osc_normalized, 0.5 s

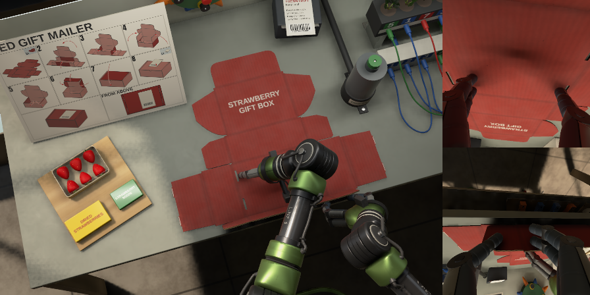R 408 -136 859, 47 16 -87, -21 98 7, 43, tips 0 -31 145, 12 29 146, -12 30 146. L 550 -4 819, 28 -3 -96, 0 100 -3, 126, tips 0 74 145, 12 -71 147, -12 -74 147. Base. Camera 231 211 2168, 29 -8 -95, -27 -96 0

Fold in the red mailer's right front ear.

[0.149, 0.037, 0.016, -0.025, -0.025, 0.670, 0.12, 0.000, -0.042, 0.008, 0.000, 0.033, 0.001, 0.000, 0.024, 0.001, 0.000, 0.000, 0.000, 0.000, 0.000, 0.000, -1.00, 0.000, 0.008, -0.002, 0.000, -0.016, 0.001, 0.000, 0.000, 0.000, 0.000, 0.000, 0.000]
